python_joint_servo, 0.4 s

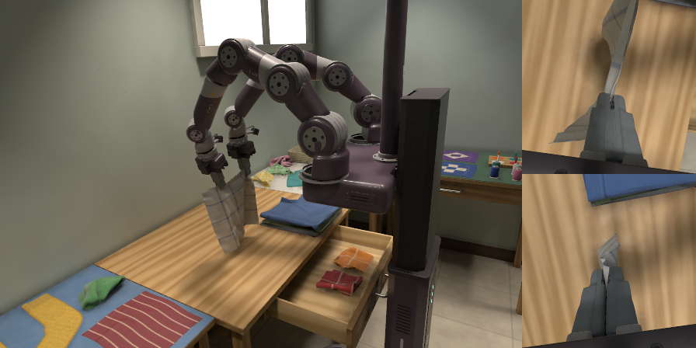R joints -27 42 12 84 -14 48 -53, 471 -23 1072, 0 -20 -98, -100 0 0, 5. L joints 2 35 17 95 34 39 60, 476 124 1072, 0 -35 -94, -100 1 0, 2. Torso joints 866. Base. Camera -282 989 1485, 53 -78 -32, -84 -54 -7
right.servo_j([-0.474, 0.729, 0.218, 1.472, -0.243, 0.832, -0.925])
right.gripper.move(0.005)
left.servo_j([0.031, 0.610, 0.291, 1.662, 0.592, 0.677, 1.046])
left.gripper.move(0.002)
torso.move(0.866)
base.move(0.000, 0.000, 0.000)

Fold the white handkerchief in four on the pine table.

right.servo_j([-0.473, 0.729, 0.218, 1.472, -0.244, 0.833, -0.925])
right.gripper.move(0.000)
left.servo_j([0.037, 0.605, 0.284, 1.669, 0.525, 0.660, 1.091])
left.gripper.move(0.004)
